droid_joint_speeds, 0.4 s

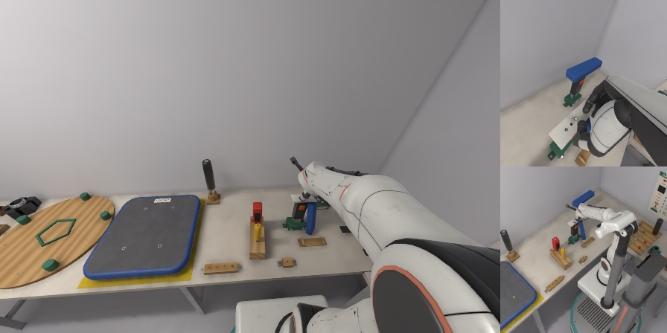R joints 12 -11 135 -53 35 88, 520 -153 987, 27 14 -95, 36 -93 -3, 8, tips 24 46 155, 25 88 156, 8 61 105, -14 57 94, -30 55 84. Torso joints 486. Base. Camera 27 150 1566, 79 -5 -62, -7 -100 0

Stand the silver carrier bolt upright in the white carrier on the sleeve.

[0.25, 0.00, 0.04, 0.60, -0.45, -0.87, 0.95, 0.000, 0.000, 0.000, 0.000, 0.000, 0.000, 0.000, 0.000, 0.000, 0.000, 0.000, 0.000, 0.000, 0.000, 0.000, 0.000, 0.000, 0.000, 0.000]
